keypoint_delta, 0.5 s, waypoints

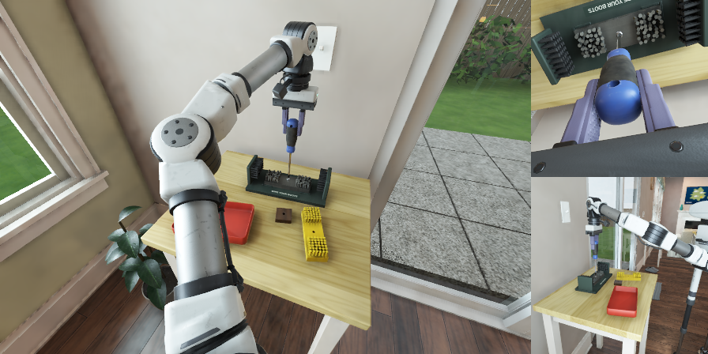R 78 282 576, 1 100 1, -94 0 34, 32. Base. Head -14 38. Camera 503, 0 62 78, 100 0 0

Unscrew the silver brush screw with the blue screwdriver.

R501500498453500475547499525 B500500500 E501500
